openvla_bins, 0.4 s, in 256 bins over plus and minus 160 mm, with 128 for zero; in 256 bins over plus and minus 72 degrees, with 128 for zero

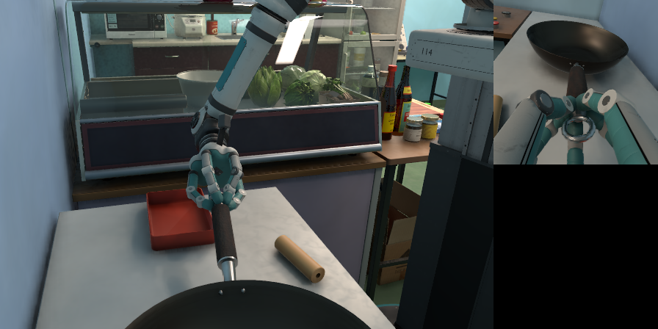R -46 67 760, 15 61 -78, -74 59 32, 15, tips 0 -10 145, 11 -4 145, 11 15 144, -11 14 145, -12 -4 146. Base. Camera 480, 2 -92 -38

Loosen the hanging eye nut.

129 130 130 117 80 188 0 128 128 128 128 128 128 128 129 128 128 128 128 128 128 128 128 128 128
